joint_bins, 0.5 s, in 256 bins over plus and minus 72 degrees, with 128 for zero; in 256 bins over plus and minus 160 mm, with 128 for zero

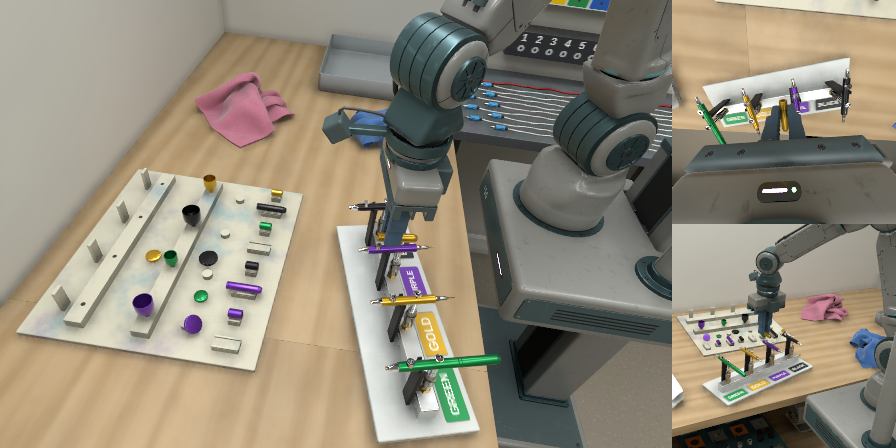R joints -21 12 19 117 -5 51 34, 384 257 956, 1 0 -100, 17 -99 0, 11. Torso joints 453. Base. Camera 441 654 1341, 3 -72 -70, -99 -13 9

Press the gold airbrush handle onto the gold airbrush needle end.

115 120 138 146 130 118 143 0 128 128 128 128
